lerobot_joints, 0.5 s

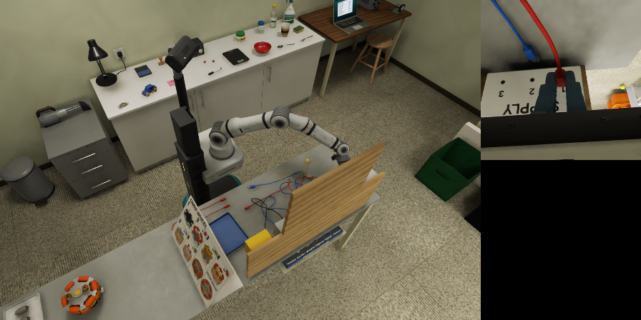R joints 47 54 65 -37 41 68, 527 -629 91, -1 -57 -82, 100 -1 0, 11. Torso joints 420. Base. Camera -477 -1093 1481, 33 53 -78, 85 -53 -1
{"j1.pos": 47.0, "j2.pos": 53.5, "j3.pos": 65.1, "j4.pos": -37.0, "j5.pos": 40.9, "j6.pos": 67.9, "grip.pos": 10, "t1.pos": 419.7, "forward.pos": 0.0, "left.pos": 0.0, "turn_left.pos": 0.0}

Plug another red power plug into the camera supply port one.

{"j1.pos": 48.1, "j2.pos": 57.2, "j3.pos": 61.5, "j4.pos": -36.8, "j5.pos": 40.2, "j6.pos": 66.9, "grip.pos": 0, "t1.pos": 419.7, "forward.pos": 0.0, "left.pos": 0.0, "turn_left.pos": 0.0}
